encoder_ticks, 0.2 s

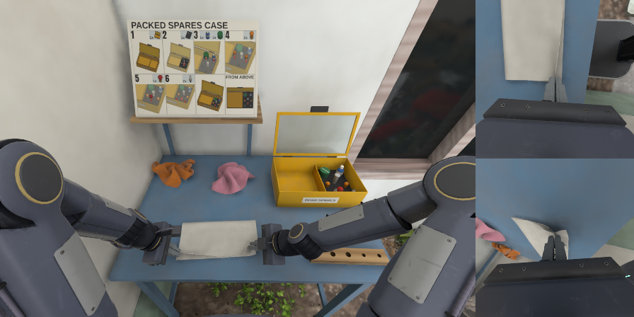R joints 20 38 29 137 25 -11 56, 368 -55 30, 31 52 -79, -93 0 -36, 2. L joints -20 25 -38 132 38 25 -142, 345 203 32, 13 -31 -94, -99 0 -13, 1. Torso joints 475. Base. Head 0 41. Camera 56 0 697, 75 0 -66, 0 -100 0
2277,2477,2375,3606,2327,1923,2686,2,1825,2333,1618,3550,2483,2328,435,1,475,0,0,2048,2049,2519

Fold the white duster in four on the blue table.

2276,2486,2373,3608,2328,1918,2687,0,1822,2349,1613,3548,2479,2331,449,0,475,0,0,2048,2048,2518
